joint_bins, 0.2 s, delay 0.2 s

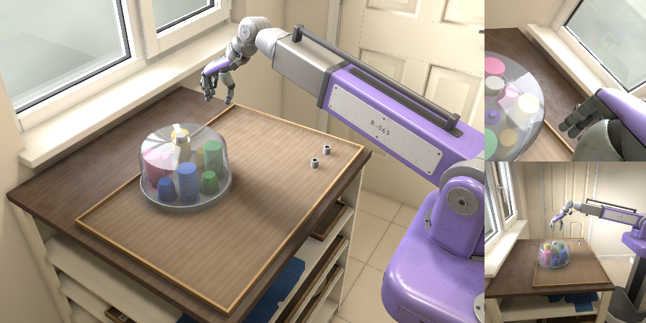R joints 13 100 133 15 -66 -26, 745 -101 231, -1 0 -100, 98 18 -1, 43, tips 15 18 122, 21 76 123, 4 76 123, -13 76 120, -28 78 107. Torso joints 688. Base. Camera 37 760 856, 47 -64 -61, -82 -57 -3

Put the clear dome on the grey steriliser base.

141 129 132 129 127 128 117 128 128 128 128 128 128 128 128 128 128 128 128 128 128 128 128 128 128 128
